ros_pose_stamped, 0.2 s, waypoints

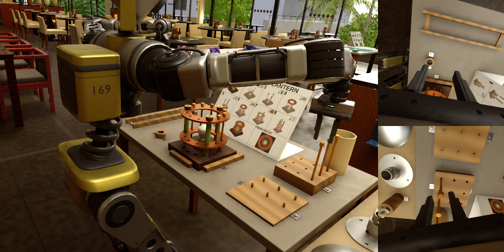R 514 -365 952, 0 0 -100, -37 93 0, 31. L 346 300 1002, 1 0 -100, 100 1 1, 51. Base. Camera -325 -745 1297, 58 72 -38, 79 -61 7
right_pose: {position: {x: 0.5143, y: -0.3649, z: 0.9521}, orientation: {x: -0.186, y: 0.983, z: -0.001, w: 0.002}}
right_gripper: {position: 0.0314}
left_pose: {position: {x: 0.3457, y: 0.3000, z: 1.0017}, orientation: {x: 0.703, y: 0.711, z: 0.002, w: 0.003}}
left_gripper: {position: 0.0514}
base: {forward: 0.0000, left: 0.0000, turn_left: 0.000}

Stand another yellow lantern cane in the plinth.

right_pose: {position: {x: 0.5143, y: -0.3649, z: 0.9351}, orientation: {x: -0.186, y: 0.983, z: -0.001, w: 0.002}}
left_pose: {position: {x: 0.3459, y: 0.3002, z: 1.0016}, orientation: {x: 0.703, y: 0.711, z: 0.002, w: 0.003}}
base: {forward: 0.0001, left: 0.0000, turn_left: 0.000}
